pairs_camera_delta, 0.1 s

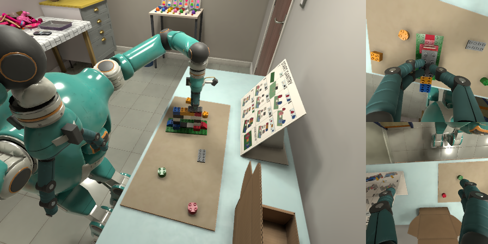R -208 99 387, -2 74 67, 25 -65 72, 126, tips 0 -75 146, 12 74 147, -12 74 147. L 53 -74 850, -1 73 69, -5 68 -73, 8, tips 0 13 144, 12 -12 145, -12 -12 146. Base. Camera 1454, 2 -74 -67

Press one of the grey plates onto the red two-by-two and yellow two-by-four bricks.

L: position x=-1 y=+4 z=+4 rotation rx=+0.0 ry=+0.0 rz=+0.1 grip=-8 thumb thumb_x=+0 thumb_y=-6 thumb_z=-3 index index_x=+0 index_y=+4 index_z=-2 middle middle_x=+0 middle_y=+5 middle_z=-2 | base forward=+0 left=+0 turn_left=+0.0
